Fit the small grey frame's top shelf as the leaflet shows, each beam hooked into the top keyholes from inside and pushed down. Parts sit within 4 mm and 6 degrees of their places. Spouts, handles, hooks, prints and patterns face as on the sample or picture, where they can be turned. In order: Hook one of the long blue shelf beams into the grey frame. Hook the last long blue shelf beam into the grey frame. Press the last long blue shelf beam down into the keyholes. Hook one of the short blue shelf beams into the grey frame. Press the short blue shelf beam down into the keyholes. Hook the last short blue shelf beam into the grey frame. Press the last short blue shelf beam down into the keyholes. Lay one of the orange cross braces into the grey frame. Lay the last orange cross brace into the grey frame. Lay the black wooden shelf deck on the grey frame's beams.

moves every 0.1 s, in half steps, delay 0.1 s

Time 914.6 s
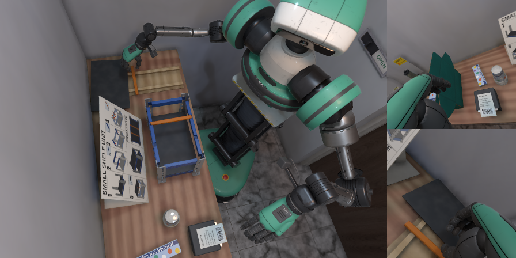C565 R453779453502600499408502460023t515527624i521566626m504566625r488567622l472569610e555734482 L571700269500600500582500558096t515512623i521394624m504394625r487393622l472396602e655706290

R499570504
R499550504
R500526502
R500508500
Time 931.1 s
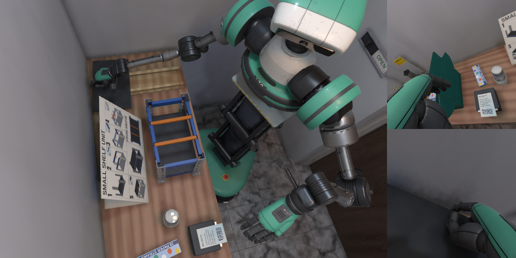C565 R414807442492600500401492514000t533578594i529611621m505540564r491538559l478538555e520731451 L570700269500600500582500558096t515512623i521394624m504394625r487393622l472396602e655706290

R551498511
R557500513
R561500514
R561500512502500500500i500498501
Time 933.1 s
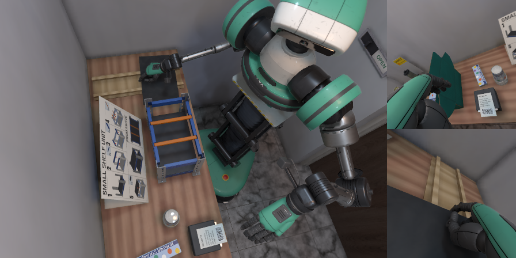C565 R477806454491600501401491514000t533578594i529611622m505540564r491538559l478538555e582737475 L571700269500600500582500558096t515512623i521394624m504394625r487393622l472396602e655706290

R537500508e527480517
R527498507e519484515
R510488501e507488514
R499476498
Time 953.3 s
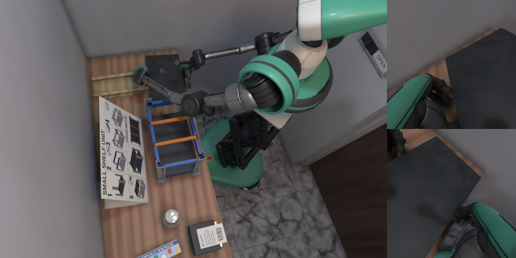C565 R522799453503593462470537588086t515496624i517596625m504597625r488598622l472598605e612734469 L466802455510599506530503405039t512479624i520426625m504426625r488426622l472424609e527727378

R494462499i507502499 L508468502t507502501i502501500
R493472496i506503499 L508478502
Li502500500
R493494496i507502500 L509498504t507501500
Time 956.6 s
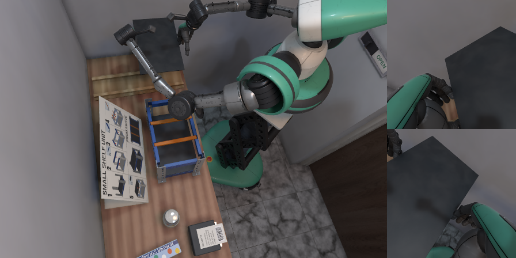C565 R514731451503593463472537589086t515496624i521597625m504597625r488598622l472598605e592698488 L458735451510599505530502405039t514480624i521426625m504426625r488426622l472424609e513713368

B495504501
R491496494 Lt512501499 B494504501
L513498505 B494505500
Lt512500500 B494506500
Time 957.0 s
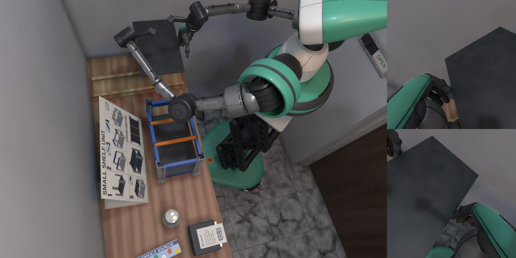C565 R514731448503593463472537589087t515496624i521598625m504597625r488598622l472598605e592698485 L458735448510599505530502405039t514480624i521426625m504426625r488426622l472424609e514713365

Lt507500500 B493506500
Lt502496500i500502500m500501500 B492506501
Ri510501499 Lt501491499i500505499m500502499 B492507501
Lt502490499m500503499 B492507501
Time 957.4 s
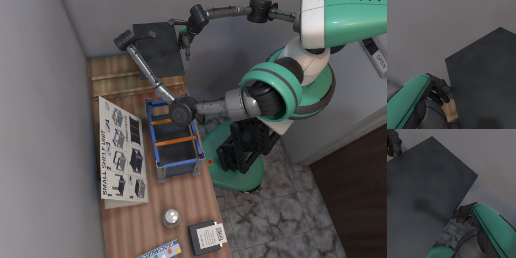C565 R515731444503593463472537589086t515496624i521598626m504597625r488598622l472598605e593698481 L458735445510599505530502405038t514479624i521426625m504426625r488426622l472424609e514713361

Lt504494500m500502500 B492507501
R495496497499494504500 Lt505498501i502504500m500500501 B492507501
Lt505500501i502504500 B492507501
Lt505501500m500499500 B492507500
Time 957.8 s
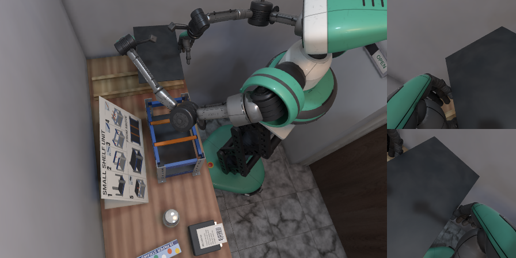C565 R515731439503593462471537588085t515496624i522596625m504597625r488598622l472598605e593698477 L459735440510599505531502405034t510475624i519425625m504428625r488426622l472424609e515713357

Ri508504499 Lt505501500i502503500m500499500 B492507500
Lt505501500 B492507501
Ri508505500 Lt505501501 B492507501
B492507501
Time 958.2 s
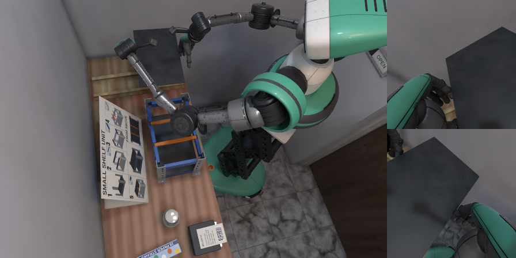C565 R516731434503593462471537588086t515496624i522596625m504597625r488598622l472598605e594698472 L460735435510599505531502405036t510477623i519424625m504427625r488426622l472424609e516713352

Lt505502501 B493506501
Ri507504499 B493505501
Li502502500m500499500 B494505500
R494496499 B494505500
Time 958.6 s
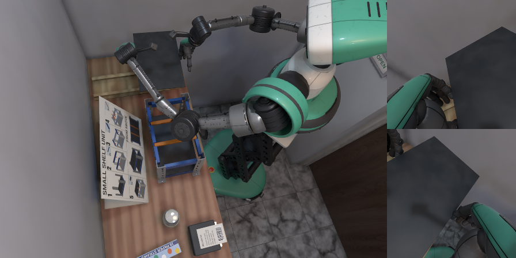C565 R516731430503593462470537588086t515496624i522597626m504597625r488598622l472598605e594698468 L460735430510599506532502405037t510478624i519425625m504427625r488426622l472424609e517713348

B495505500
B496504501
B497503501
B497502500
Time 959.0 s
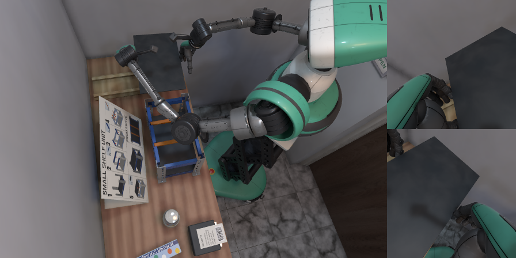C565 R517731427503593462470537588086t515496624i521598626m504597625r488598622l472598605e594698465 L461735427510599506532502405038t510478624i519425626m504426625r488426622l472424609e517713345

B498502500
Ri507503498
B499501500
B496503500
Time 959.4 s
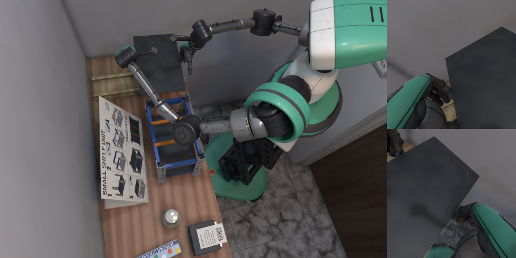C565 R517731426503593462470537588086t515496624i521597626m504597625r488598622l472598605e594698464 L461735426510599506532502405038t510478624i519425626m504426625r488426622l472424609e517713343

B490508501
Ri507504500 B484514502
B477520502
B472524502
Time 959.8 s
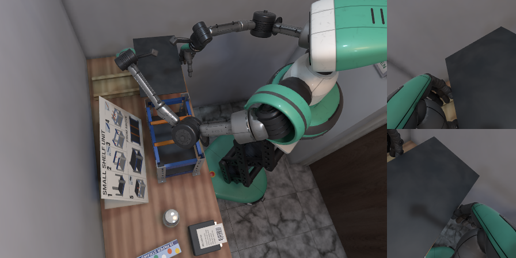C565 R517731422503592462470538588086t515496624i521598625m504597625r488598622l472598605e595698459 L461735422510599505532501405038t510478624i519425626m504426625r488426622l472424609e518713339

B468527503
B465529503
B464531503
B465530503
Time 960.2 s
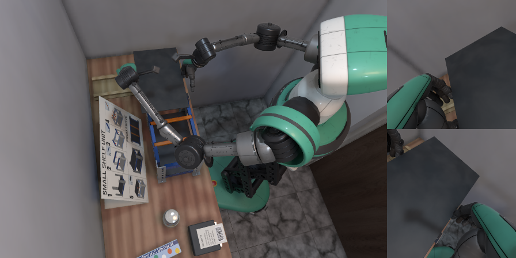C565 R520731403504593462469537588087t515496624i521598625m504597625r488598622l472598605e597698442 L464735403510599506533502406038t510478624i519425626m504426625r488426622l472424609e521713321

Ri507502500 B468528503
B470525503
L510498509500502500500 B475522502
B480517502
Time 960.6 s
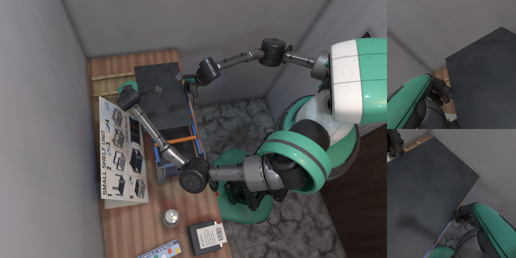C565 R523731383504593463468537587086t515496624i521597626m504597625r488598622l472598605e599698423 L467735383510599506533502406038t510478624i519425626m504426625r488426622l472424609e525713302

B487511501
L510502511 B494505501
hold
Ri508503499
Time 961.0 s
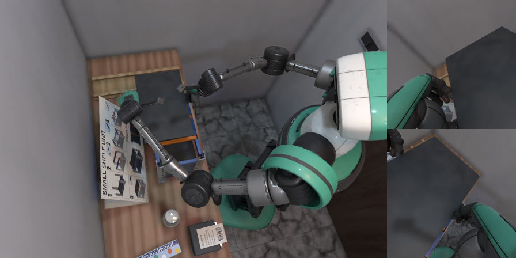C565 R524731375504593463468537587086t515496624i521597626m504597625r488598622l472598605e601698415 L468734374510599506534503406038t510478624i519425626m504426625r488426622l472424609e526713293

hold
hold
hold
hold
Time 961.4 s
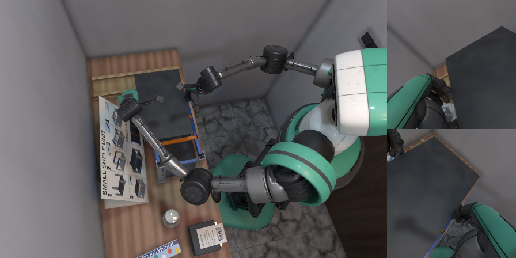C565 R524731376504592462468537587086t515496624i521597625m504597625r488598622l472598605e600698416 L468735375510599506534502406038t510478624i519425626m504426625r488426622l472424609e526713293

hold
hold
R501504490e502494507 L517506496
R510514478499494504500e503490511 L527514484
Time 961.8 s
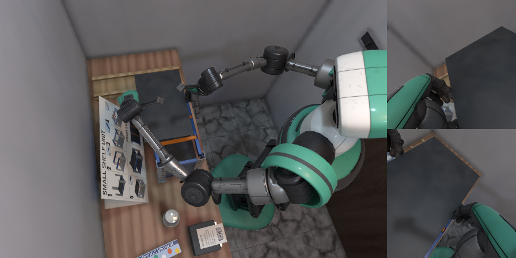C565 R524731376504593462468537587086t515496624i521597625m504597625r488598622l472598605e600698416 L468735375510599506534502406038t510478624i519425626m504426625r488426622l472424609e526713293

R520522464e506486516 L535524470
R524528455e504480516 L541530461502500500500
R529534450501494504500e503486511 L545538454
R531538450501492504500i508503500e505506503 L547540452500500500500
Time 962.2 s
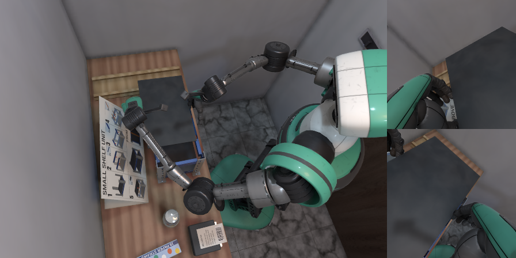C565 R528736370504593462467537587086t515496624i521597625m504597625r488598622l472598605e601696418 L472739369509599506535503406038t510478624i519425626m504426625r488426622l472424609e530718285

R528536456499492504500e505518497 L544538458
R522532462 L538532466500500498500
R513526474 L528528478
R506522485 L521524489
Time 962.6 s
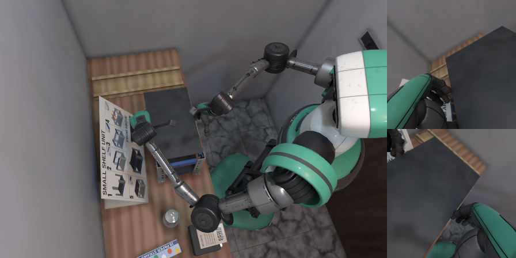C565 R535744361504593463466536587086t515496624i521598626m504597625r488598622l472598605e602698418 L479747359508599506536503407038t510478624i519425626m504426625r488426622l472424609e536722273

R500512494 L515516498
hold
R494496499
Ri507502499
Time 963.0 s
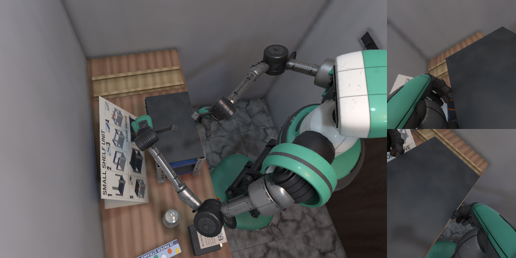C565 R537748359504593463465536587086t515496624i521598626m504597625r488598622l472598605e602700417 L480751358508599506536503407038t510478624i519425626m504426625r488426622l472424609e538723271

hold
R496502499499494504500 L510504501
R498508500 L510510501
R498510500 L510516501499500498500
R497512497 L510516502
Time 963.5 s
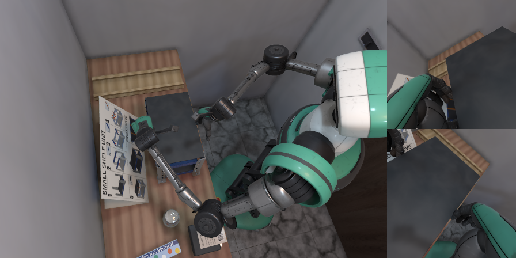C565 R537749359504593462465536586086t515496624i521597625m504597625r488598622l472598605e603701417 L480752357509599506536503407038t510478624i519425626m504426625r488426622l472424609e538723270

R495514497 L509516504
R494514499 L509516504
R496512499 L510516502
R496510499 L510514502
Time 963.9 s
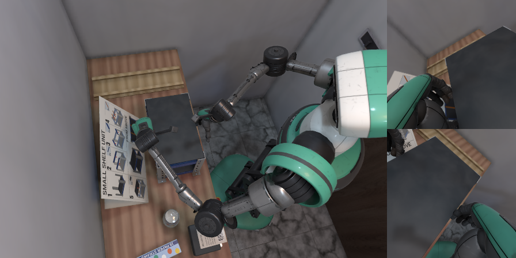C565 R537752359504593462464537586086t515496624i522597625m504597625r488598622l472598605e603702417 L480755357509599506536502407038t510478624i520425626m504426625r488426622l472424609e539724271

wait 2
Ri506503499
hold
R497498497 L509502504
R497504497i505503500 L511506505
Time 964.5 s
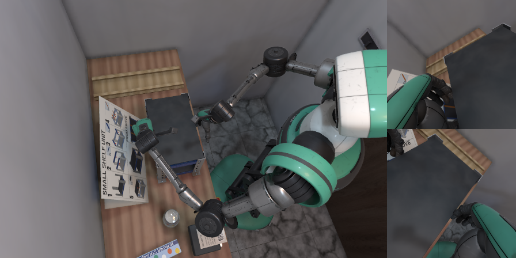C565 R537754359504593462464536586086t515496624i522597625m504597625r488598622l472598605e604703417 L480757357509599506536502407038t510478624i520425626m504426625r488426622l472424609e539724271

R496508499 L509512504
R496508499 L508512502
R499508498 L506512501
R502510499 L502512500
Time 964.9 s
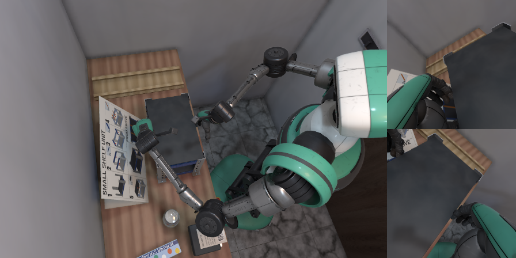C565 R537755359503593463464536586086t515496624i521597625m504597625r488598622l472598605e604703417 L480758357509599506536503407038t511479624i520425625m504426625r488426622l472424609e539725271

R506510500 L498514500
R512506503 L490512498
R517502504i502502500 L485506496
R517488504i501501500 L481494495
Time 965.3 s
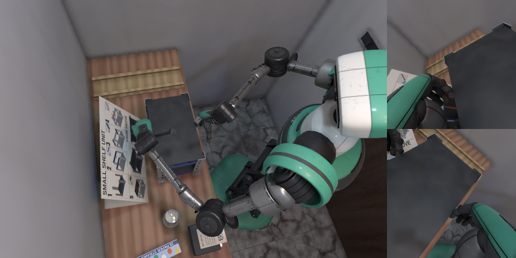C565 R539755360502593463463535586087t515496624i526599625m504597625r488598622l472598605e605704418 L479758357509599507536504407038t513479624i522426625m504426625r488426622l472424609e539725271

R514472503i496498500e505486514 L482474497t501501500
R512464503i495497500e499482510 L490462498
R510464501e498484508 L497462497
R506478500 L499476498
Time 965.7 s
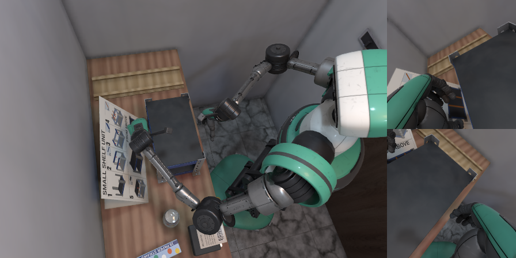C565 R542751360503593462463536585087t515496624i523598625m504597625r488598622l472598605e606702421 L476755356510599506536502407039t515480625i521427625m504426625r488426622l472424609e537723272

hold
hold
hold
R500482500t500495500i500505500m500505500r500505500l500504498 L500482500t500505500i500494500m500495500r500495500l500495500
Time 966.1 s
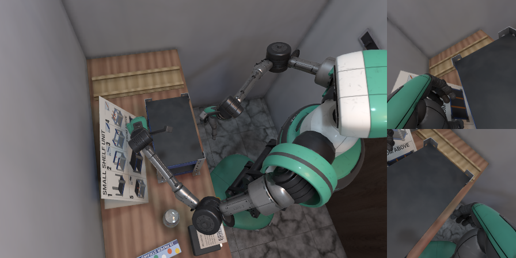C565 R542748360503593462463536585086t515496624i521597625m504597625r488598622l472598605e606701421 L476752356509599506536502407039t515480625i521427625m504426625r488426622l472424609e536722272

R500462500t500492499i500506500m500509500r500508500l500506497e490470506 L502462500t500511500i500489500m500489500r500489500l500491500
R500442498i500505499e485442511 L500440500t500515500i500485500m500485500r500485500l500486499
R500430498t500497499i500503499e484424513 L500430500t500517500i500483500m500483500r500483500l500486497
R500422498e487416511 L500424500t500518500i500483500m500483500r500485500l500487495
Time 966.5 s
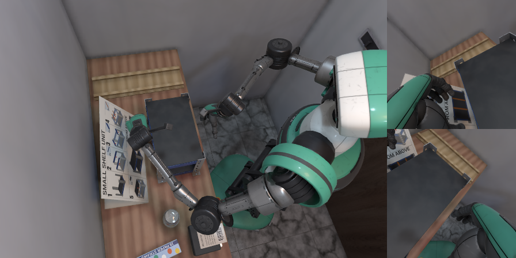C565 R542741360503593462463536585096t515489623i521604625m504605625r488606622l472603603e604695423 L476745356509599506536502407059t515490625i521416626m504416625r488415622l472413609e534720273

R500426500e492428508 L500428500500500500500t500517498i500487499m500483500r500487500l501491496
R500438500e493442502 L500438500i500492499m500489500r500491500
R502454500e499452504 L500452500i500495499r500493500l499493497
R502474500e498468500 L500474500l499495497
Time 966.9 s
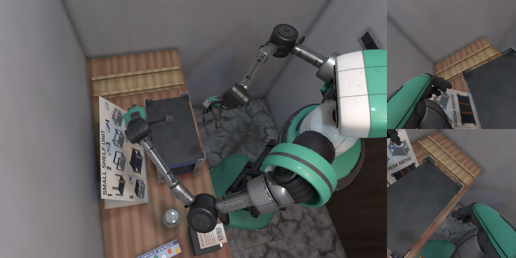C565 R542726360503593462463536586096t515488623i521602625m504606625r488606622l472604602e602680424 L476730356509599506536502407096t515511623i521397625m504395626r487397622l473400605e530716274

R500488500
hold
hold
R500500500 L500498500
